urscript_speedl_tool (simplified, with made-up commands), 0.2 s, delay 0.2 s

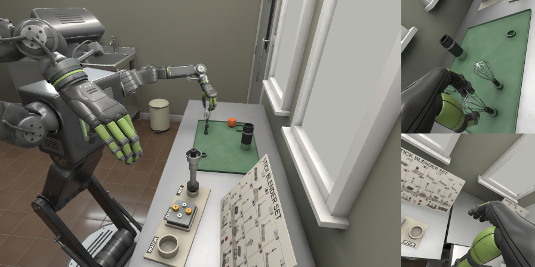R -172 278 409, 0 100 0, 92 0 -39, 96, tips 15 -12 123, 21 106 124, 4 106 125, -13 107 122, -28 104 102. L 63 582 1287, 0 100 0, -64 0 77, 32, tips 15 -22 124, 24 -69 125, 7 -70 125, -10 -42 56, -22 -42 51. Base. Camera 721, 2 51 86, 100 -3 0

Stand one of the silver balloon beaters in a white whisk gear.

right: speedl(in_tool([0.000, 0.000, 0.000, 0.00, 0.00, 0.00]), a=5)
right: rq_move(0)
right: set_thumb([0.000, 0.000, 0.000])
right: set_index([0.000, 0.000, 0.000])
right: set_middle([0.000, 0.000, 0.000])
right: set_ring([0.000, 0.000, 0.000])
right: set_little([0.000, 0.000, 0.000])
left: speedl(in_tool([0.002, -0.001, -0.047, 0.00, 0.00, 0.00]), a=5)
left: rq_move(208)
left: set_thumb([0.000, 0.000, 0.000])
left: set_index([0.000, 0.000, 0.000])
left: set_middle([0.000, 0.000, 0.000])
left: set_ring([0.000, 0.000, 0.000])
left: set_little([0.000, 0.000, 0.000])
set_base([0.000, 0.000, 0.00])
